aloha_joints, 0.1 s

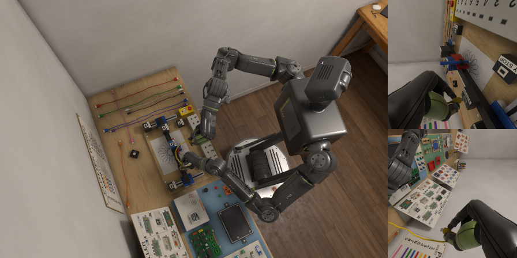R joints 102 16 -63 81 87 -62 -53, 560 78 461, 74 20 -64, -25 97 0, 2, tips 16 33 125, 16 56 127, 7 45 65, -10 42 58, -22 41 53. L joints 47 29 -52 98 33 -54 -36, 602 77 111, 69 18 -70, -26 97 0, 0, tips 15 -36 124, 16 -58 126, 7 -45 63, -10 -42 56, -22 -42 51. Torso joints 466. Base. Camera 645 416 1424, -9 -37 -92, -98 17 3
[0.819, 0.498, -0.902, 1.718, 0.580, -0.934, -0.620, 0.00, 0.015, -0.036, 0.124, 0.016, -0.058, 0.126, 0.007, -0.045, 0.063, -0.010, -0.042, 0.056, -0.022, -0.042, 0.051, 1.774, 0.272, -1.103, 1.410, 1.518, -1.088, -0.923, 0.02, 0.016, 0.033, 0.125, 0.016, 0.056, 0.127, 0.007, 0.045, 0.065, -0.010, 0.042, 0.058, -0.022, 0.041, 0.053, 0.466, 0.000, 0.000, 0.000]

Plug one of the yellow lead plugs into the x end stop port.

[0.813, 0.495, -0.902, 1.711, 0.563, -0.928, -0.616, 0.00, 0.016, -0.051, 0.119, 0.018, -0.043, 0.120, 0.006, -0.045, 0.063, -0.011, -0.043, 0.056, -0.022, -0.042, 0.051, 1.769, 0.269, -1.105, 1.408, 1.514, -1.083, -0.925, 0.00, 0.017, 0.043, 0.123, 0.018, 0.046, 0.124, 0.007, 0.045, 0.064, -0.010, 0.042, 0.058, -0.021, 0.041, 0.053, 0.466, 0.000, 0.000, 0.000]
